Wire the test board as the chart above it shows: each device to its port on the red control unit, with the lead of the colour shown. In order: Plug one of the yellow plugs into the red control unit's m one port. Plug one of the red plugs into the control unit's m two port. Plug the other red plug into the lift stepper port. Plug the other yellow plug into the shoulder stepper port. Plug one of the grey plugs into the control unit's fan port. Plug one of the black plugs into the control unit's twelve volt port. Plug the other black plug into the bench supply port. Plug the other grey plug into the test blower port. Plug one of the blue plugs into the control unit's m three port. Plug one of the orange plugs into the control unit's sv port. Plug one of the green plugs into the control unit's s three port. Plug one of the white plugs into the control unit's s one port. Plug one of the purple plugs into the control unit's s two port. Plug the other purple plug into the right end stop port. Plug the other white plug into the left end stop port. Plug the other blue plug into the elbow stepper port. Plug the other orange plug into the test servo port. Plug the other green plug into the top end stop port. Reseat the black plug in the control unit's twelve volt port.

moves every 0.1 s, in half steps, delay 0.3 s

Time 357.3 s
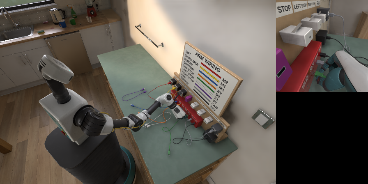C546 R583754416554583517535497406000t516536624i516559625m507545562r490543556l478542551e484719384

R513496510t505524489i505473487
R511496511t506527488i506470485
hold
Rt506525488
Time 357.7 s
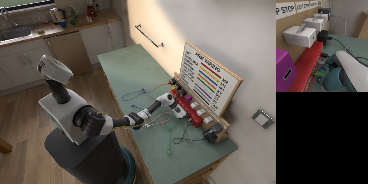C546 R585754417554583517535497406000t515538623i516559625m507545562r490543556l478542551e486717386

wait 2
R502498505t503513495i503484494
R498498504t500500501i500499500
Rt500498500i500502500
R497498503t500496500i500503500
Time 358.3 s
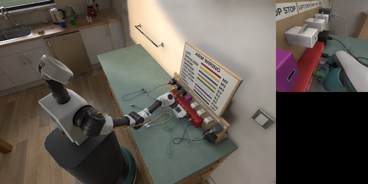C546 R585754417554583517535497406000t514538623i516560625m507545562r490543556l478542551e486717386

Rt501491500i500505499m500500502r500499502l500499501
Ri500505499m500499507r500496504l501498505
Rm500499505r500499505l500499504
R496494498t500497501i499500500m500500506r500499503l501498504
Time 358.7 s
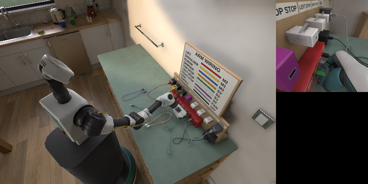C546 R585754418554582518535497406005t514534623i515565626m507545562r490543556l478542551e485717386

Ri500498500m499501504r500501505l501499504
Rl501499504
Rm500500502
R496494498t500498500i500501500m500500502r500500502
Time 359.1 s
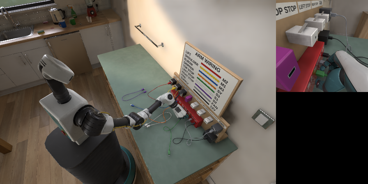C546 R585754418554582518535497406013t515528624i515567625m506544570r490541562l479539557e485718386

R494490498m500500502l500500501
R489482495m500500502
R483472495r500499501
R473458491500498500500
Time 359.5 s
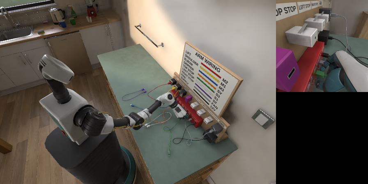C546 R584753418554582518535497406015t515526625i515568625m506544572r490541565l479539559e485718385

R467442486498494499500m500500501
R464432483500484500500
R467432482500470500500
R474440480500458500500
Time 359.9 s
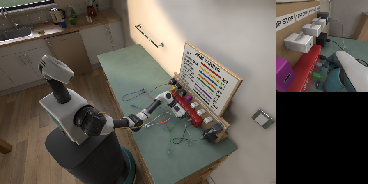C546 R579744416553582519538497408015t515526625i515568625m506544574r490540566l479539560e482722382

R479450483499448502500
R480460485499440502500
R479468489500438500500
R475474492502438501500
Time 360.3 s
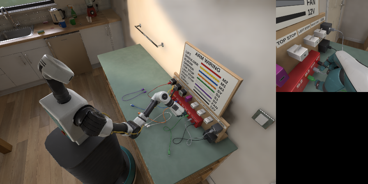C546 R574734413546583532561497421015t515526625i515568625m506544574r490540566l479539560e480729371

R472476495501438503500
R469476496499438502500
R467476497500438500500
R464478498502438501500
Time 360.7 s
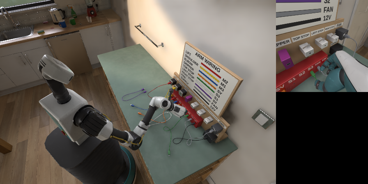C546 R569729412527583549589498455015t515526625i515568625m506544574r490540566l479539560e482731352

R463480500501438503500
R461480499501438503500
R460482498501438503500
R460484498501438503500
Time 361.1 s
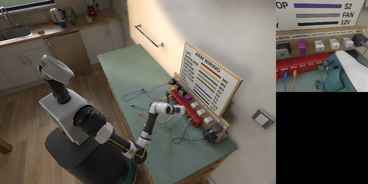C546 R561725412503583555600498497015t515526625i515568625m506544574r490540566l479539560e490723329

R460486498501438503500
R462488497501442503500
R463492495501442503500
R465494496501444503500
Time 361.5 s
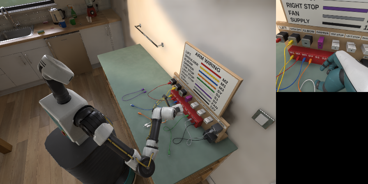C546 R552723412478583551591499540015t515526625i515568625m506544574r490540566l479539560e500703308

R466498494501444503500
R464500493501444503500
R460504492501444503500
R456510492501440503500
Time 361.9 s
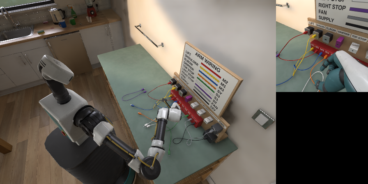C546 R542722410456582536564501577015t515526625i515568625m506544574r490540566l479539560e504691305

R454516491499440502500
R452524491500438500500
R453530489500438500500
R453540487499440502500
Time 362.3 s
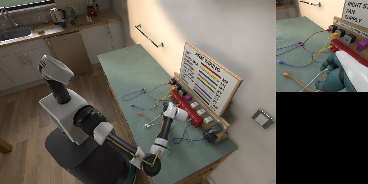C546 R534725408445582518532501595015t515526625i515568625m506544574r490540566l479539560e505699313

R455548488499444502500
R464542492499458502500
R481520494500480500500
R494502498
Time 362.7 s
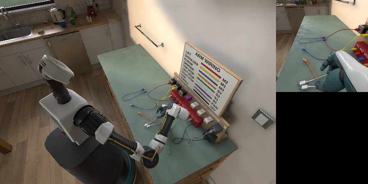C546 R523735404442581492486500599015t515526625i515568625m506544574r490540566l479539560e503710327

hold
hold
R492506499500492500500
R486516498500486500500
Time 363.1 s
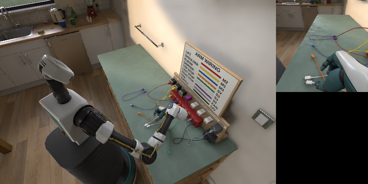C546 R522736404442581489481500598015t515526625i515568625m506544574r490540566l479539560e502713330

R487512499500488500500
hold
hold
R496498498
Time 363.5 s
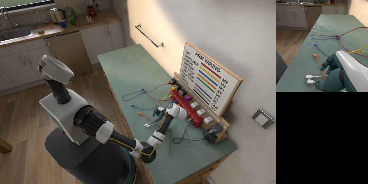C546 R521739403443581485474500597015t515526625i515568625m506544574r490540566l479539560e501715333

hold
B499498503
B495492512
B489484525
B485477535
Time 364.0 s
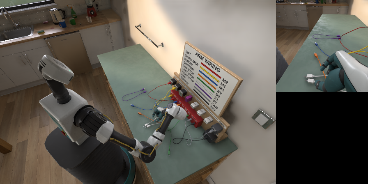C546 R520739403443581484474500596015t515526625i515568625m506544574r490540566l479539560e501715333

B483472541
B482470544
B482471543
B485476536
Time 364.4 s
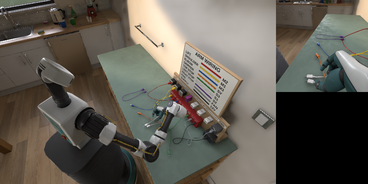C546 R521739404445581478463500593015t515526625i515568625m506544574r490540566l479539560e508714332

B490483526
B495491513
hold
hold
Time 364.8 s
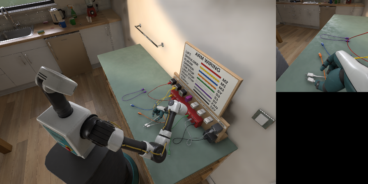C546 R521739405448581474455500589015t515526625i515568625m506544574r490540566l479539560e516715333

hold
hold
hold
hold
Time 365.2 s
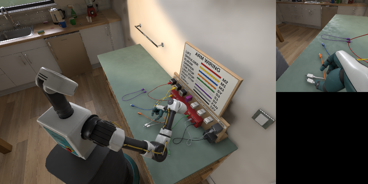C546 R520739406448581473454500589015t515526625i515568625m506544574r490540566l479539560e516715333

hold
hold
R488504497500502500500t501504500i500496500
R482514492500504500500
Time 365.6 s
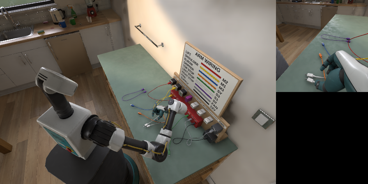C546 R521739406448581473454500589015t515526625i515568625m506544574r490540566l479539560e516715333

R476532490500506500500t500501500i500498500
R474550489500506500500t501508498i501494498m500500499r500500499l500500499
R479566493t500500499i499500500m500499500r499500500l501500500
R486574496t500507498i500494498m500500499r500500499l500500499
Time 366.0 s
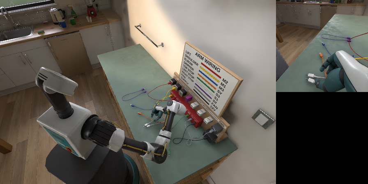C546 R517744404447581474457500590011t515529624i515565625m506544574r490540566l479539560e515716329

R490566498t501511497i502488497m500500497r500500497l500500498
R487554495t501517494i503483494m500500497l501500497
R480532491t501513496m500500497r500500497
R476512490t499489504i498511504m500500502r500500502l500500502
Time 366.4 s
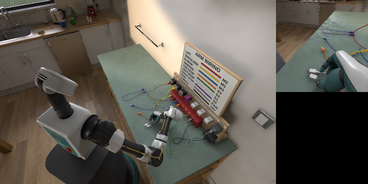C546 R515757404446581475458500591001t516536622i516559623m506544573r490540565l479539558e509722329

R478502491t499488504r500500502
R485498494r500501503
R491498496t499494501m500500502r500500502
hold
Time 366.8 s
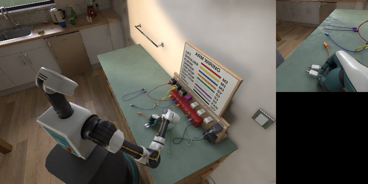C546 R511762402447581475458500591002t516535624i516560625m507544572r490540564l479539558e506724326

Rt499496501i499502500
R498498499
hold
Rt499505500i500495500
R499500497500502500500
Rt500506500i501494500
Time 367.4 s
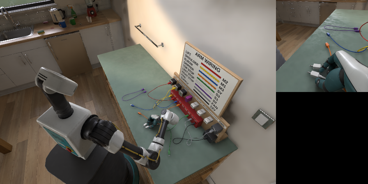C546 R510762402447581475458500591008t516530625i515564626m507544574r490540566l479539559e506724325

R498502499t499507500i501494500
Rt499506499i501494500
Rt499509497i501492497
Rt500523492i503479492m500500497r500500497l500501498
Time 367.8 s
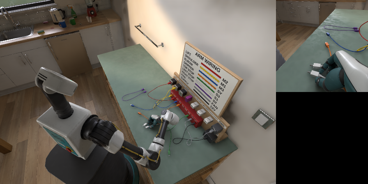C546 R511762401447581476459500591002t517534625i516559626m507544574r490540566l479539559e506724325

Rt502530486i506472485l501500497
Rm500500497r500500497l501501497
Rt501523490i504479490m500500497r500500497l501501498
Rt500517492i503483492m500500497r500500497l500500498
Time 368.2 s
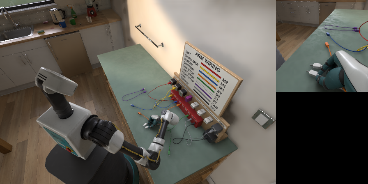C546 R511762401446581475459500591000t517539624i516553625m507544573r490540565l478539558e506724325

Rt500519492m500500497r500500497l500500498
Rt501520491i504481490m500500497r500500497l500500498
Ri503480490
R496498498t500512495i502488494m499500500r500500501l501500500
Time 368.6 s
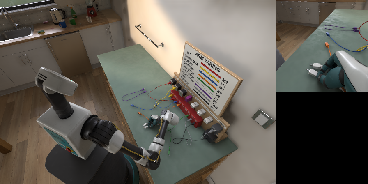C546 R511762402446581476459500591000t517543623i518551624m507544569r491540561l479540555e506724325

R496496498500498500500t499496499i500504499m500499503l500500502
Rt498485501i498515501m500500506r499501505l500499505
Rt498484501i497516501m500500506l500499505
Rr500500504
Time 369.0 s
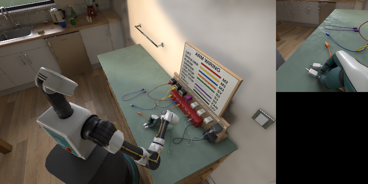C546 R511762402446581476459500591000t517542623i517552624m506544567r491540560l479540554e506724325

Rm500500502r500500502
Rt500496500r500500502
hold
hold
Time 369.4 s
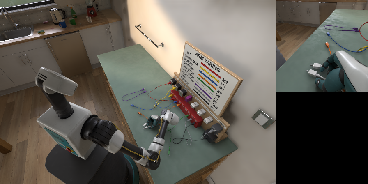C546 R510762401447581475458500591013t515527624i515567625m506544574r490540565l479539559e506724325

hold
Rt499500500i500499500
Rt500505499i501495499m500500499r500500499l500500499
R499498502m500500497r500500497l500500498
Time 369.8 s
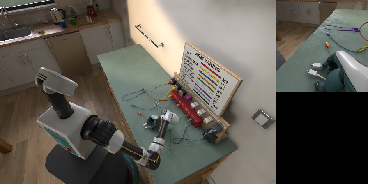C546 R510762401447581475458500591016t515525624i515567625m506544574r490540566l479539559e506724325

Rl501500497
Rt499498501i499504501m500500501r500500501l500500501
Rt500497501
Rl500500502
R496494498t500497501
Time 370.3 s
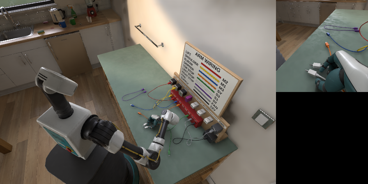C546 R511762402447581475458500591011t515529623i515565625m507543573r490540565l479539558e506724325

R496488498
R498478499
R502464501
R511452505t500501500
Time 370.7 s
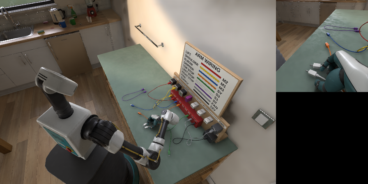C546 R510761402447581475458500591015t515525624i515568625m507544574r490540566l479539559e507724325

R521446507
R533448510
R538452512
R534462512
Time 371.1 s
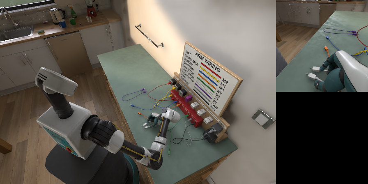C546 R513753402447581475458500591015t515526625i515568625m507544574r490540566l479539559e511720325

R524474510
R513486505
R504492502
hold
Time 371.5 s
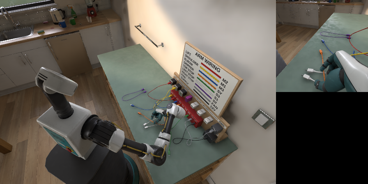C546 R520745404447581475458500591014t515526625i515568625m507544574r490540566l479539559e515716329

hold
hold
R489500495501502498500t500502500i500499500
R476504490501504498500t500507499i501494499m500500499r500500499
R457512479500508500500t500501500i500499500m499500500r500500501
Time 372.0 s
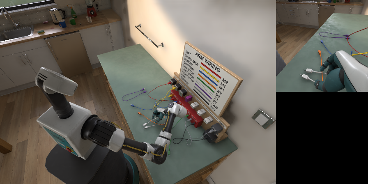C546 R521745405446581475458500591014t515526625i515568625m507544574r490540566l479539559e515716330

R444518474500510500500t500507498i501492498m500500499r500500499l500500499
R444530474500508500500t500499500i500501500m500500501r500500501l500500501
R457540479500506500500
R472546488500504500500i499503501
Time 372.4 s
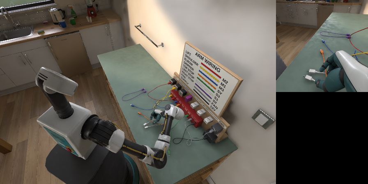C546 R513748401446581478462500593009t515530624i516564625m506544573r490540566l479539559e514716320

R484546496l501500500
R492540499
R494530498
R496518498
